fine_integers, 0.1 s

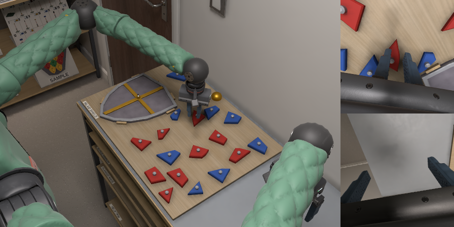R 622 -581 273, 0 0 -100, 0 100 0, 110. L 756 -48 68, 0 0 -100, -60 80 0, 24. Base. Camera 82 -834 1084, 42 58 -70, 81 -59 -1
62224,-58143,27257,-6,31392,-26,11000,75616,-4828,6848,-10013,29755,-3,2386,0,0,0

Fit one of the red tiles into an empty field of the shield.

62196,-58104,27245,-9,31392,-15,11000,78290,-3467,6054,-11096,29379,20,2386,-2,4,1
